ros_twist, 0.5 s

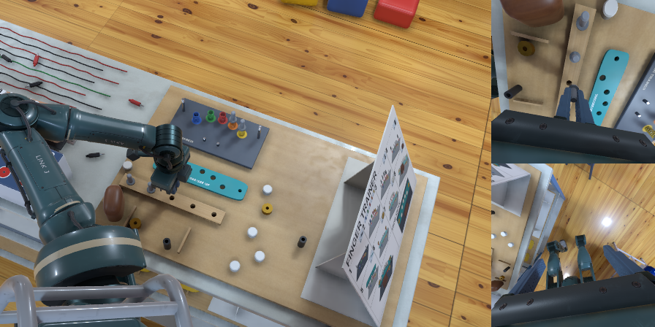R 335 -109 328, 0 0 -100, 0 -100 0, 110. L 237 474 75, 1 1 -100, 65 76 1, 10. Base. Camera 150 -115 1217, 21 45 -87, 95 -31 7

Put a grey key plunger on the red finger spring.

right_twist: {linear: {x: 0.000, y: 0.000, z: 0.000}, angular: {x: 0.00, y: 0.00, z: 0.00}}
right_gripper: {position: 0.110}
left_twist: {linear: {x: 0.149, y: 0.148, z: 0.046}, angular: {x: 0.00, y: 0.00, z: 0.00}}
left_gripper: {position: 0.000}
cmd_vel: {linear: {x: 0.000, y: 0.000}, angular: {z: 0.000}}
